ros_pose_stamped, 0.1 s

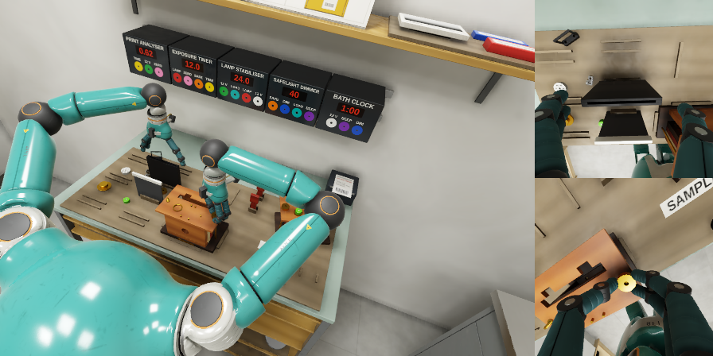R 385 -83 154, 1 0 -100, -50 -86 0, 16, tips 0 -16 145, 12 18 146, -12 17 146. L 546 203 156, 0 0 -100, -8 -100 0, 126, tips 0 83 141, 12 -81 142, -12 -82 142. Base. Camera -101 -327 823, 72 15 -68, 32 -94 13
right_pose: {position: {x: 0.3855, y: -0.0834, z: 0.1543}, orientation: {x: 0.965, y: -0.261, z: 0.005, w: 0.001}}
right_gripper: {position: 0.0161}
right_thumb: {thumb_x: 0.0000, thumb_y: -0.0157, thumb_z: 0.1449}
right_index: {index_x: 0.0115, index_y: 0.0178, index_z: 0.1461}
right_middle: {middle_x: -0.0115, middle_y: 0.0173, middle_z: 0.1458}
left_pose: {position: {x: 0.5461, y: 0.2032, z: 0.1561}, orientation: {x: 0.999, y: -0.042, z: -0.001, w: 0.001}}
left_gripper: {position: 0.1261}
left_thumb: {thumb_x: 0.0000, thumb_y: 0.0828, thumb_z: 0.1410}
left_index: {index_x: 0.0115, index_y: -0.0815, index_z: 0.1424}
left_middle: {middle_x: -0.0115, middle_y: -0.0817, middle_z: 0.1422}
base: {forward: 0.0000, left: 0.0000, turn_left: 0.000}

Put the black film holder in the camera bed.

right_pose: {position: {x: 0.3852, y: -0.0833, z: 0.1538}, orientation: {x: 0.965, y: -0.261, z: 0.005, w: 0.001}}
right_gripper: {position: 0.0016}
right_thumb: {thumb_x: 0.0000, thumb_y: -0.0044, thumb_z: 0.1400}
right_index: {index_x: 0.0115, index_y: 0.0079, index_z: 0.1432}
right_middle: {middle_x: -0.0115, middle_y: 0.0090, middle_z: 0.1435}
left_pose: {position: {x: 0.5462, y: 0.2032, z: 0.1515}, orientation: {x: 0.999, y: -0.042, z: -0.001, w: 0.001}}
left_thumb: {thumb_x: 0.0000, thumb_y: 0.0827, thumb_z: 0.1409}
left_index: {index_x: 0.0115, index_y: -0.0818, index_z: 0.1422}
left_middle: {middle_x: -0.0115, middle_y: -0.0820, middle_z: 0.1421}
